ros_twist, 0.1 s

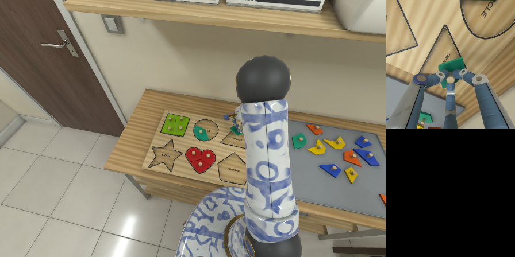R 525 41 842, -1 0 -100, 100 0 -1, 8, tips 0 -12 146, 11 6 146, -10 6 146. Base. Camera 11 165 1527, 56 11 -82, 20 -98 0

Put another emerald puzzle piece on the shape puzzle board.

twist: {linear: {x: 0.054, y: 0.256, z: 0.002}, angular: {x: -0.06, y: -0.01, z: 0.71}}
gripper: {position: 0.000}
thumb: {thumb_x: 0.000, thumb_y: 0.000, thumb_z: 0.000}
index: {index_x: 0.000, index_y: 0.000, index_z: 0.000}
middle: {middle_x: 0.000, middle_y: 0.000, middle_z: 0.000}
cmd_vel: {linear: {x: 0.000, y: 0.000}, angular: {z: 0.00}}
